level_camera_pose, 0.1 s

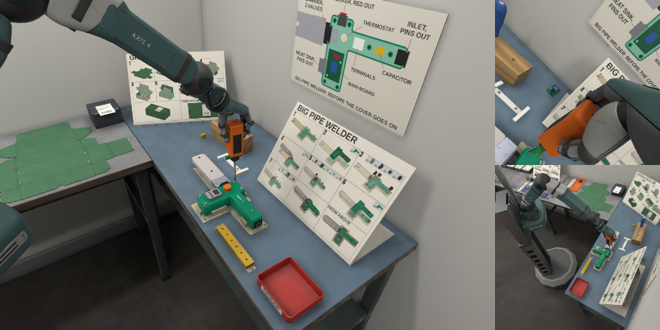R -31 488 782, 1 100 3, 79 -2 62, 36, tips 15 21 124, 20 74 125, 4 70 125. Base. Camera 1520, 1 61 80, 100 -1 0
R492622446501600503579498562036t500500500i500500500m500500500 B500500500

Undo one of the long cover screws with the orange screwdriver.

R492624446500600502579499562022t503534488i500478494m500486495
